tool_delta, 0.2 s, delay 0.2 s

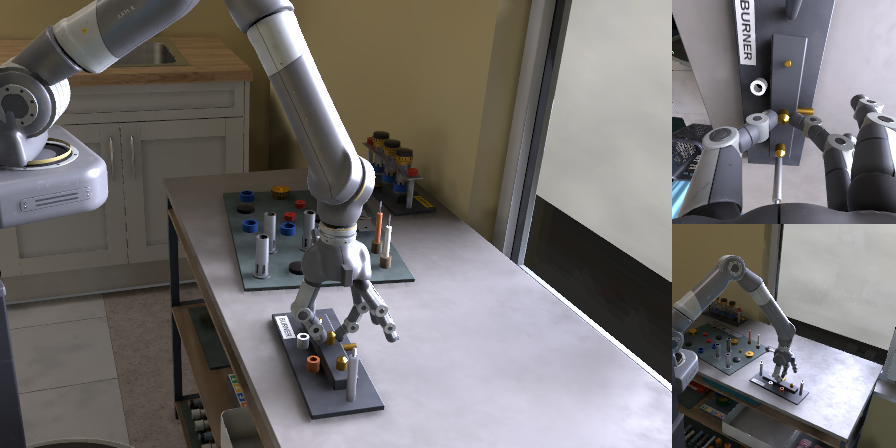R 34 697 1084, 0 100 0, 95 0 31, 13, tips 0 -20 176, 30 96 176, 0 16 178, -30 100 175. Base. Camera 759, 3 42 91, 100 -6 0

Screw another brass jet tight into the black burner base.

R519491500500500500507t500497500i500501500m500504500r500500500 B500500500
